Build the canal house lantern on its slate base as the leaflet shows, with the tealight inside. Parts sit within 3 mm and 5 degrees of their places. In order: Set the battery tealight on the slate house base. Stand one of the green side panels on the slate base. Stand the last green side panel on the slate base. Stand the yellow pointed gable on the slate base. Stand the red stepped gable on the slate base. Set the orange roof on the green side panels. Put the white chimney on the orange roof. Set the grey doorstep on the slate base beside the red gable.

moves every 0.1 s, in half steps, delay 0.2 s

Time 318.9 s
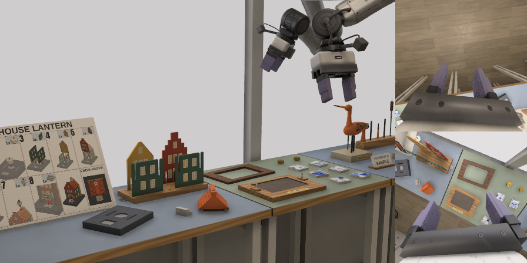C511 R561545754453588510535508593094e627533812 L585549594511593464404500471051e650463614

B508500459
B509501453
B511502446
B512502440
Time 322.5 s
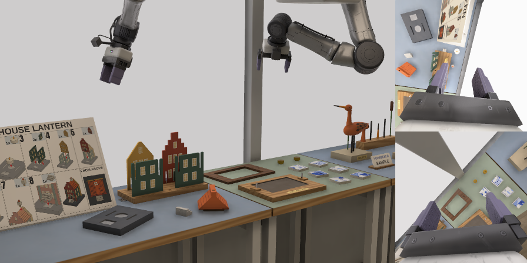C511 R571549802493588547600508500094e649536760 L429553723470593477439500579051e470466670

R500550500e503540501 L500548500e501546502
R500540500e500540500 L500540500e500540500
R500538500e500540500 L500540500e500540500
R500538500e499540498 L500538500e500540500
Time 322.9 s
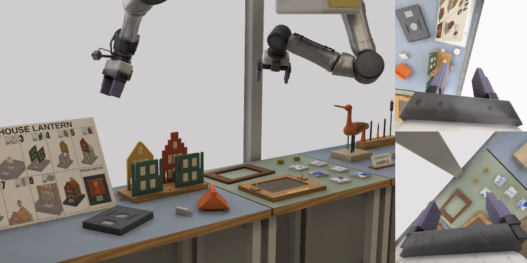C511 R571560802493588547600508500094e649545761 L429565723470593477439500579051e470476671

R500540500e500540500 L500540500e500540500
R500538500e500540500 L500538500e500538500
R500540500e500540500 L500540500e500540500
R500542500e500540500 L500542500e500542500
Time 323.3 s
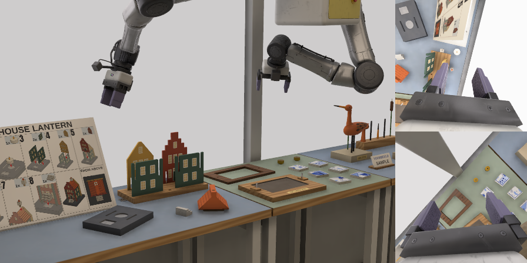C511 R571569802493588547600508500094e649553760 L429573723470593477439500579051e470485671

R500538500e500540500 L500538500e500540500
R500538500e500540500 L500538500e500538500
R500538500e500540500 L500538500e500538500
R500538500e500540500 L502538499e500540500
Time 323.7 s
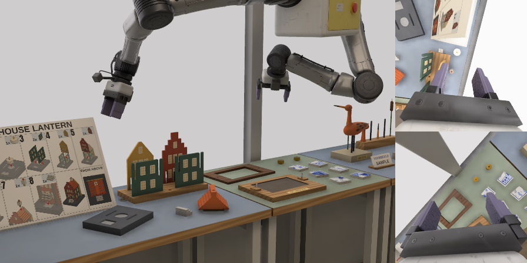C511 R571578802493588547600508500094e649562760 L429582723470593477439500579051e470494671

R500538500e500540500 L500538500e500540500
R500542500e500540500 L500542500e500542500
R500540500e500540500 L500540500e500540500
R500538500e497540499 L500538500e500538500
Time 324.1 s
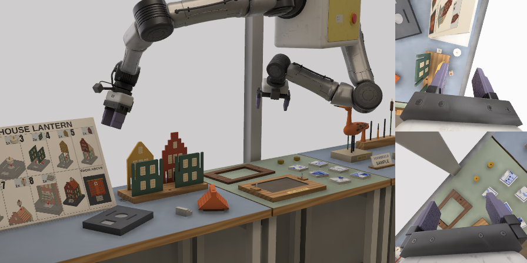C511 R571585802493588547600508500094e649571760 L429590723470593477439500579051e470502670

R500532500e496542499 L500532500e499536498
R500522500e496536499 L500522500e501530496
R500510500e496520499 L500510500
hold
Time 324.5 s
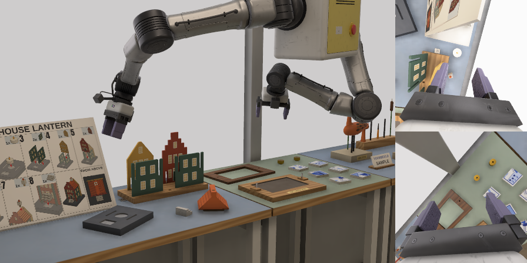C511 R571594802493588547600508500094e649580760 L429598723470593477439500579051e470511670

hold
hold
hold
R500502500 L500506500
L494524500
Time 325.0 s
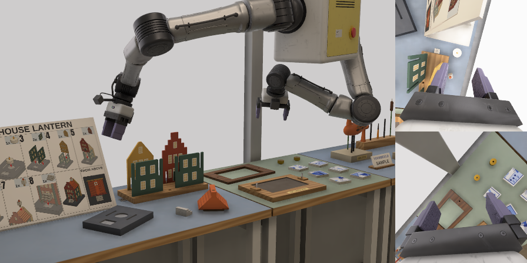C511 R571595802493588547600508500094e649582760 L429599723470593477439500579051e470513670

L487546500
L484574502
L481592500e500546547
L482600491
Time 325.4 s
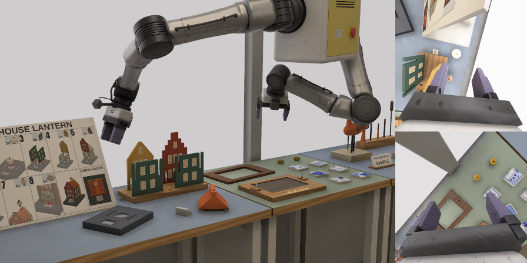C511 R571595802493588547600508500094e649582760 L428604723470593477439500579051e470516672

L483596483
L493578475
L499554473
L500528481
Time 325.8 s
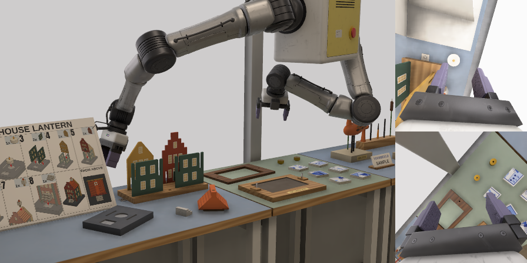C511 R571595802493588547600508500094e649583760 L424625721471593477439500579051e471527681

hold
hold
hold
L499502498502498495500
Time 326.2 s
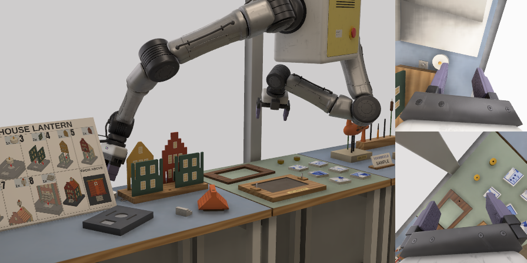C511 R571595802493588547600508500094e649583760 L424632717470593477439500579051e473532682

L500504494507498491500
L499504490511500488500
L499504485511500488500
L507506483509500488500
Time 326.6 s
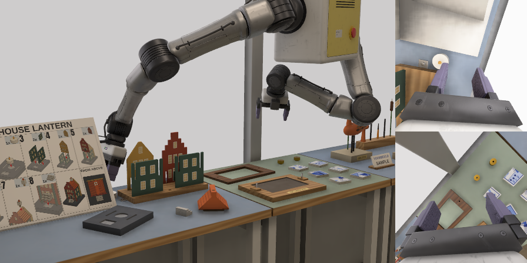C511 R571595802493588547600508500094e649583760 L424633717474594479438500579051e473532681

L514508478507500491500
L519510474
L520508472501500497500e503492478
L520508474
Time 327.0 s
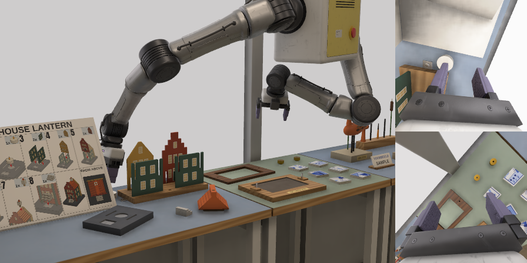C511 R571595802493588547600508500094e649583760 L425634713482597486438500579051e474532677

L515506478
L512506485
L505502496
hold
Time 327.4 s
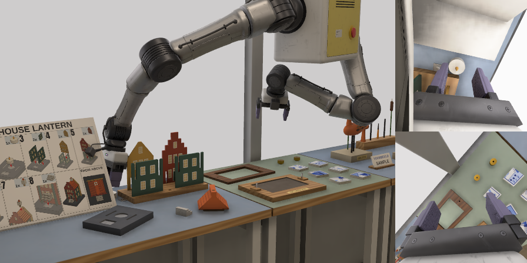C511 R571595802493588547600508500094e649582760 L429635708483598486438500579051e475531672

hold
L497510497500498500500
L496522495500496500500
L496528495500496500500
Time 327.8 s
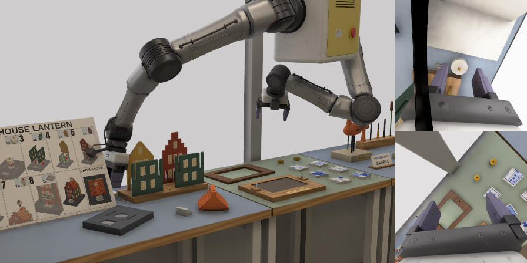C511 R571595802493588547600508500094e649582760 L430636707483598486438500579051e475531672

L494526496502496499500
L494524494502494499500
L496522495
L497514499500498500500
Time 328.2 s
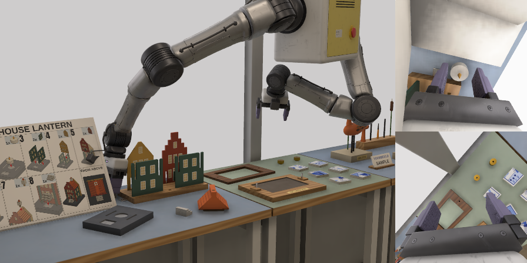C511 R571595802493588547600508500094e649582760 L429641706484598486436500577051e476535675

hold
hold
L500498500500500500460
L500500500500500500460
